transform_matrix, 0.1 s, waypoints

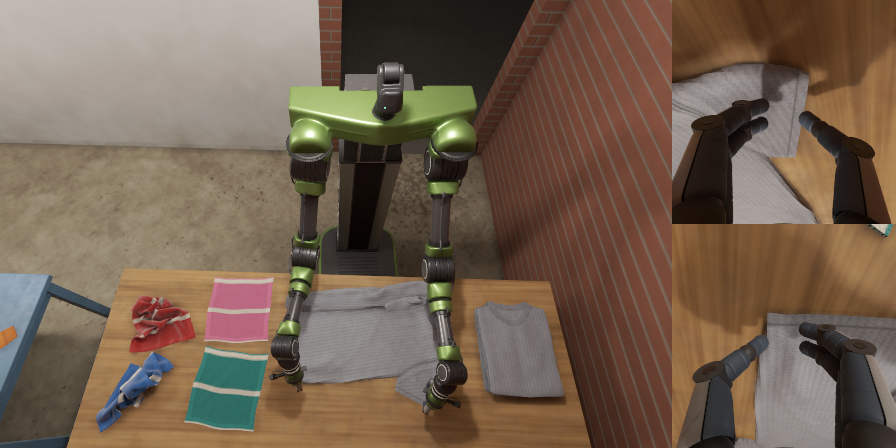R 690 -292 833, 0 0 -100, -96 -29 0, 33, tips 0 -26 145, 12 25 147, -12 24 146. L 769 196 833, 0 0 -100, 89 -46 0, 33, tips 0 26 146, 12 -24 146, -12 -25 147. Base. Camera 798 -151 2293, -46 1 -89, 1 100 0
right matrix: 0.294 -0.956 0.003 0.690 -0.956 -0.294 0.001 -0.292 0.000 -0.003 -1.000 0.833; gripper: 0.033; thumb: 0.000 -0.026 0.145; index: 0.012 0.025 0.147; middle: -0.012 0.024 0.146
left matrix: 0.458 0.889 0.005 0.769 0.889 -0.458 0.001 0.196 0.003 0.004 -1.000 0.833; gripper: 0.033; thumb: 0.000 0.026 0.146; index: 0.012 -0.024 0.146; middle: -0.012 -0.025 0.147
base: 0.000 0.000 0.000

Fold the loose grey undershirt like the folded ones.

right matrix: 0.298 -0.954 0.013 0.690 -0.954 -0.298 -0.006 -0.292 0.009 -0.011 -1.000 0.818; index: 0.012 0.025 0.146; middle: -0.012 0.025 0.146
left matrix: 0.459 0.889 0.011 0.769 0.889 -0.459 0.002 0.196 0.007 0.009 -1.000 0.818; thumb: 0.000 0.026 0.145
base: 0.001 -0.001 0.000
